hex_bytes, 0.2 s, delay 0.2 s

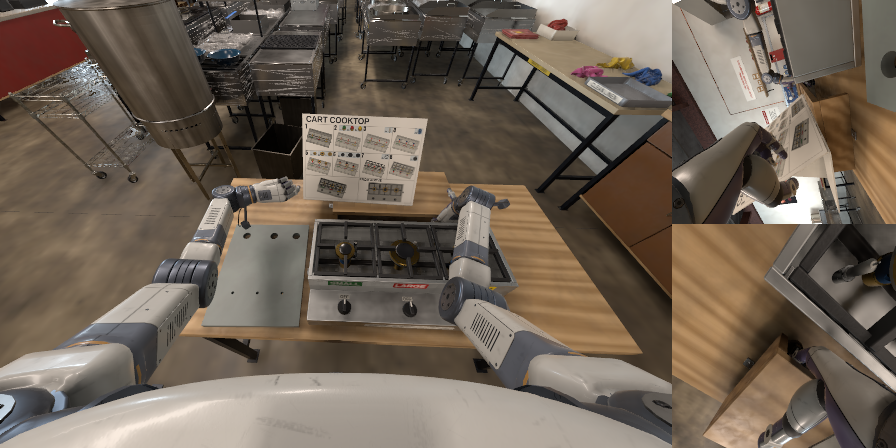R 422 635 587, 4 38 92, -1 92 -38, 96, tips 15 -12 123, 21 103 125, 4 107 125, -12 107 122, -28 104 102. L -158 557 605, 48 32 82, -88 25 41, 18, tips 15 -24 124, 15 -70 125, 7 -43 74, -10 -40 66, -22 -39 60. Base. Head 0 52. Camera 1524, 0 79 62, 100 0 0

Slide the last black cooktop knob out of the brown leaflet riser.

7FF81780477D8007F80008008008008037D1807800800800800800800800800800800800800800800800D01800800800800800800800800800800800800800800800800800800800800
